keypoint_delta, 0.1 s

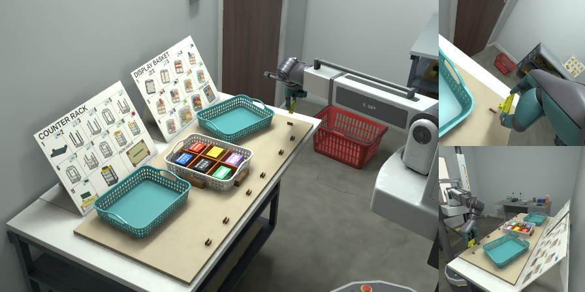R 296 1022 1809, 0 100 1, 49 -1 87, 22, tips 15 17 122, 16 77 123, 7 32 71, -8 28 65, -17 31 57. Base. Camera 1139, 1 56 83, 100 -1 0

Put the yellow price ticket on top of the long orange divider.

R489466490508499513494500488t501513498i500486499m500501498r499501498l500500500 B500500500
